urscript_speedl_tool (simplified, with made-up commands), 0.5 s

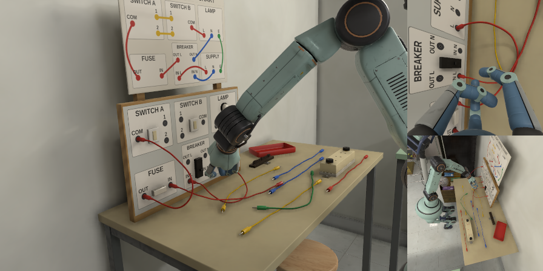R 27 321 946, -16 69 70, 15 72 -68, 26, tips 0 28 102, 15 9 146, -15 9 146. Base. Camera 425, -1 21 98, 100 6 0

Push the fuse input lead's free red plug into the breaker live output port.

speedl(in_tool([0.053, -0.007, 0.019, -0.02, 0.21, 0.26]), a=5)
rq_move(209)
set_thumb([0.000, 0.000, 0.000])
set_index([0.000, 0.000, 0.000])
set_middle([0.000, 0.000, 0.000])
set_base([0.000, 0.000, 0.000])
